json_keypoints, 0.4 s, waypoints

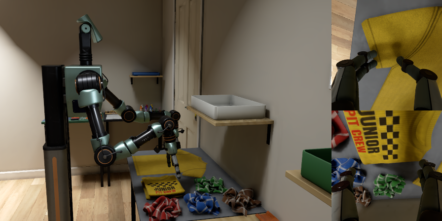R 466 -268 875, 17 1 -99, -1 100 1, 126, tips 0 -75 146, 12 74 147, -12 74 147. L 599 311 788, 0 0 -100, 30 -95 0, 39, tips 0 29 145, 12 -27 147, -12 -27 147. Base. Camera 141 -1585 1413, 20 96 -18, 98 -21 1
{"right": {"points": [445.0, -269.3, 992.8, 466.4, -341.1, 874.0, 465.0, -195.1, 875.2], "thumb": [0.0, -74.9, 145.6], "index": [11.5, 73.6, 146.7], "middle": [-11.5, 73.6, 146.7]}, "left": {"points": [599.8, 311.6, 908.4, 608.0, 283.0, 788.4, 590.3, 339.7, 788.4], "thumb": [0.0, 29.0, 145.5], "index": [11.5, -27.5, 146.6], "middle": [-11.5, -27.5, 146.6]}, "base": [0.0, 0.0, 0.000]}

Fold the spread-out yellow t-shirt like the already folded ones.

{"right": {"points": [444.9, -269.3, 992.8, 466.3, -341.1, 874.0, 464.9, -195.0, 875.3]}, "left": {"points": [600.3, 311.0, 897.4, 608.6, 282.1, 777.4, 590.7, 339.4, 777.4], "thumb": [0.0, 29.4, 145.7], "index": [11.5, -27.7, 146.7], "middle": [-11.5, -27.7, 146.7]}, "base": [0.1, 0.0, 0.000]}
